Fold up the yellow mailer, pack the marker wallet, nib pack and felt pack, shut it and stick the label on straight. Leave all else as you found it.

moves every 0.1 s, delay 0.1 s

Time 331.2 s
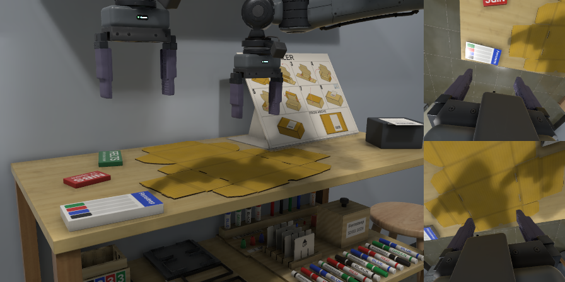C512 R520533474500600500584500554094e606467447 L467516413500600500584500554094e537468357

hold
B502505500
B506517500
B510530500
B512537499
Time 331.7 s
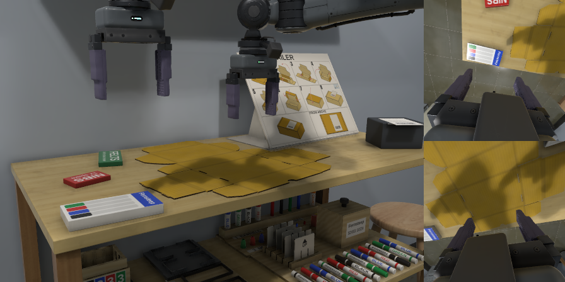C512 R516533473500600500584500554094e603467447 L463517412500600500584500554094e534468356

B510532499
B506518500
hold
hold
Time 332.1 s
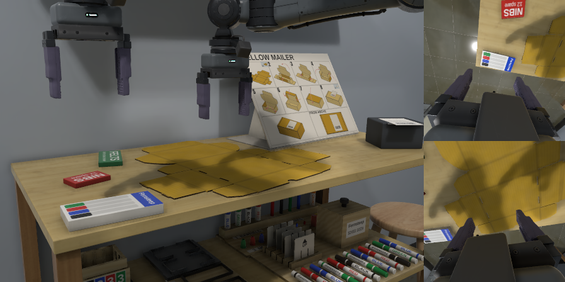C512 R502533469500600500584500554094e589467443 L449516408500600500584500554094e520468353

hold
hold
hold
hold
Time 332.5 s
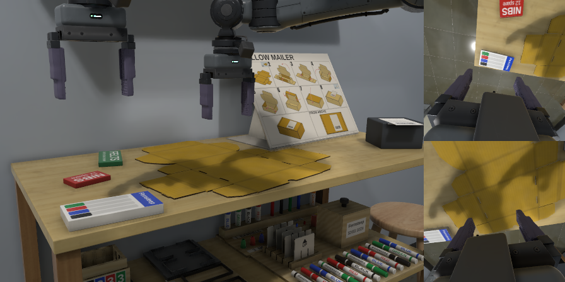C512 R504533470500600500584500554094e590467443 L450516409500600500584500554094e521468353

hold
R501499502501499500460 L501500502500501501460
R507495510508492501460 L508501514499509507460
R514490519516484503460 L516502526498518514460
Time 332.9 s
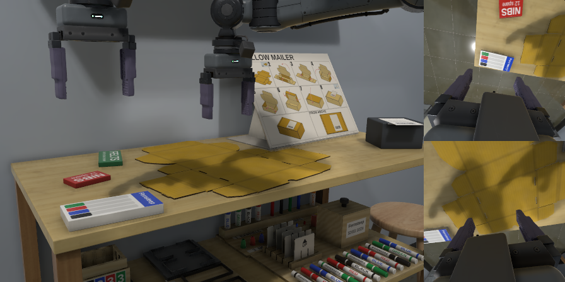C512 R504532471500600502583499556094e590468443 L451516410498600500585502552094e521468352

R518489522519481503500 L521503531498521516500
R516489522519480504500 L522503533499522515460
R513489523518480504460 L521502534500523514460
R514490522517480504460 L521502533500523514460
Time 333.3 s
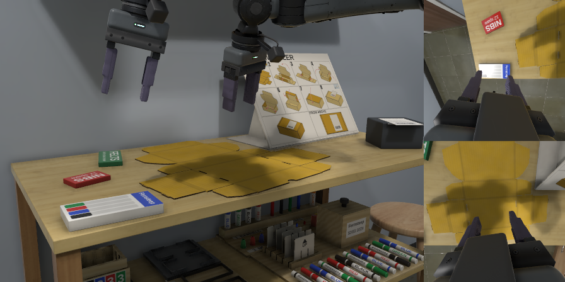C512 R511527480489595530564484575057e605467459 L460517424474597501594525522047e497464336

R513492520515479505460 L519502530500522513460
R512494520513479505465 L516502529500521512500
R512496520511479505500 L516502529501521511500
R511498520508478504500 L515502528501522511500
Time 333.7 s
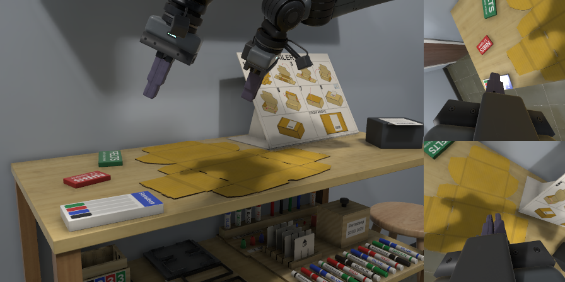C512 R517524489471585544539468587000e617455483 L468518437457589512589544491000e463454345

R511498521504476503500e524471527 L514502527501523510500
R513498523500474501500e528472521 L514500528501524509500
R516496527497473498500e526471519 L512500528502526507500
R518494530496473495500 L509500526503526504500
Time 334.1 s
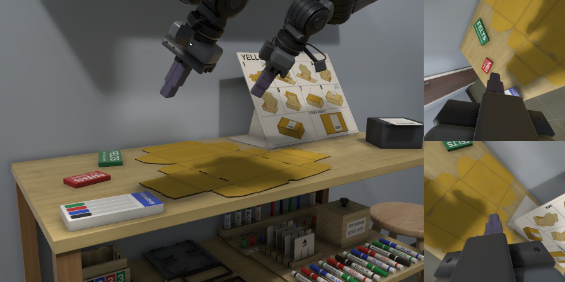C512 R523523499453582533505465593000e628442497 L475519450451582531572558462000e445443367

R519491531496473494500 L502500520503525498500
R522488532496473493500 L496499514502524492500e480472493
R524485534497474492500 L490496507500520485500e482474475
R526483536498474491500 L483493502498513478500e484473469
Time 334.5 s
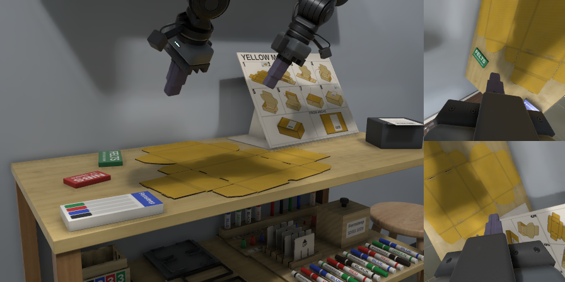C512 R532518514452587509464471589000e635428505 L475518458471582550557556440000e436430376

R519487527499481493500 L479491500495505475500
R508494511500492497500 L479490501491499475500
L485492500491497482500
L494495500
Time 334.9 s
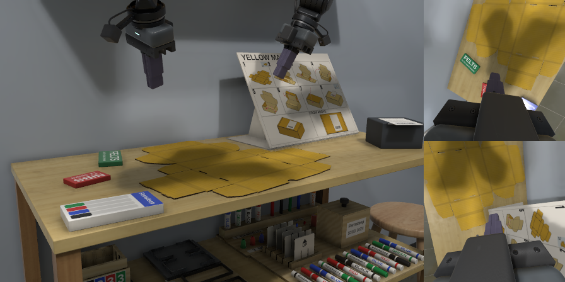C512 R539514523458591498443476578000e635420509 L466514459504590543569529433000e430419367

L499499501499500498500
hold
L500500500
hold
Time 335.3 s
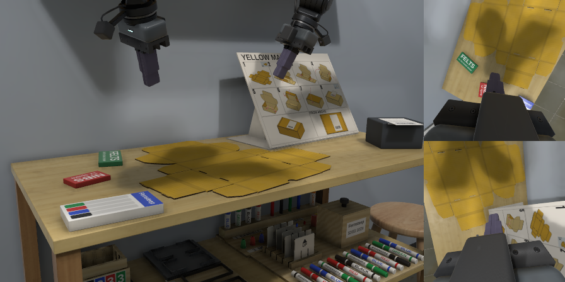C512 R539514522458591498443475579000e635420509 L465514459508591541570524433000e429418368

hold
R500501501 L500501500
R500505501e500504500 L500505500e500504500
R500512500e500512501 L500512500e499511500
R500519499e500519500 L500519500e499519500
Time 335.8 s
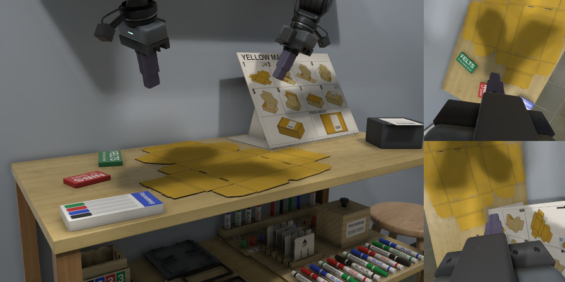C512 R539515523458591498443475579000e634421509 L465516458508591541570524433000e429419368

R500524500e499523500 L500524500e501523500
R500526500e499523499 L500526500e501523501
R500523500e500522500 L500523500e500521500
R500520500e500521500 L500520500e500521500
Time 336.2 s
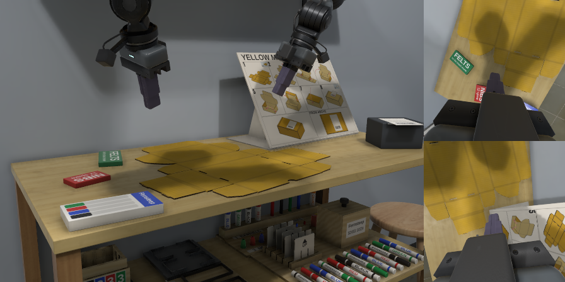C512 R539526523458591498443476579000e634430509 L465527458508591541570524433000e430428368

R500520500e500521500 L500520500e500521500
R500521500e500520500 L500520500e500521500
R500520500e500520500 L500520500e500520500
R500515501e501518500 L500516500e499518499
